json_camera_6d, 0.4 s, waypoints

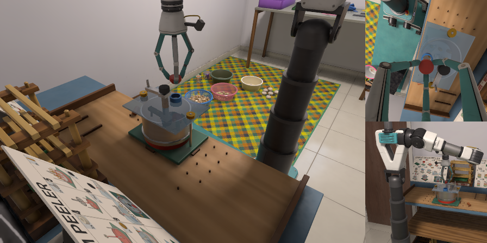R -24 -144 745, 2 79 61, -81 37 -46, 34, tips 0 -23 198, 20 12 199, -20 12 199. Base. Camera 567, -2 -80 -60
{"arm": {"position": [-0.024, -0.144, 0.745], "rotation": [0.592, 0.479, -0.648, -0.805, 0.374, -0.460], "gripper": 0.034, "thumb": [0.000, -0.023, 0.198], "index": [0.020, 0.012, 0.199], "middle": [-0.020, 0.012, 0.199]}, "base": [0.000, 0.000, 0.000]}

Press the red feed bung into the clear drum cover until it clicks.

{"arm": {"position": [-0.025, -0.112, 0.767], "rotation": [0.593, 0.477, -0.649, -0.805, 0.372, -0.462], "gripper": 0.019, "thumb": [0.000, -0.004, 0.192], "index": [-0.005, -0.003, 0.189], "middle": [0.006, -0.005, 0.188]}, "base": [0.000, 0.000, 0.000]}
